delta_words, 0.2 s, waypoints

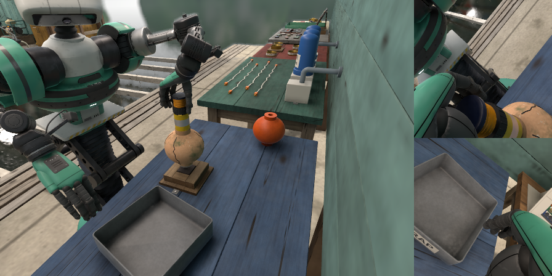R -331 429 415, -6 100 4, 86 7 -51, 96, tips 15 -12 123, 21 106 124, 4 106 125, -13 107 122, -28 104 102. L -98 313 703, -1 100 0, 72 1 -70, 65, tips 15 -6 124, 21 -86 125, 4 -87 125, -12 -88 122, -27 -87 110. Base. Camera 1335, -2 53 85, 100 3 0

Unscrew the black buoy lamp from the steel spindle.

R left 1 L right 2 tipaway 1 cw 17 tipright 1 close 23t500488500i500512500m500512500r500512500l499508499 B500499500
